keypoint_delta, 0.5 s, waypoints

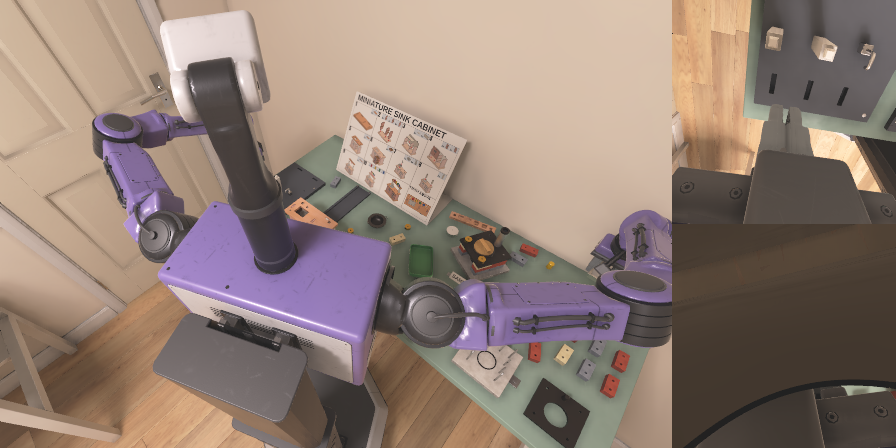R 666 800 455, 13 98 12, 69 0 -73, 34. L -319 771 851, 0 100 0, 72 0 -69, 5. Base. Camera 865, -4 78 63, 100 5 0

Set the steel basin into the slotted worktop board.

R442401514498500494492501516 L500500500503500497496500503
